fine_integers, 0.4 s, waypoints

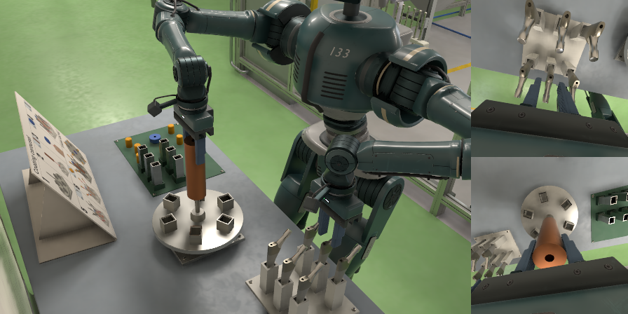R 454 -52 251, 0 0 -100, -11 -99 0, 47. L 327 274 168, 1 0 -100, -11 -99 0, 33. Base. Camera 945 751 895, -50 -65 -57, -80 60 1
45430,-5206,25141,-31365,1777,-5,4719,32707,27435,16793,-31340,1666,-134,3275,0,0,0

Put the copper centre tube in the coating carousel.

45387,-5185,20664,-31398,1602,-3,3719,32653,27439,16792,-31339,1437,-124,3275,16,-4,-3
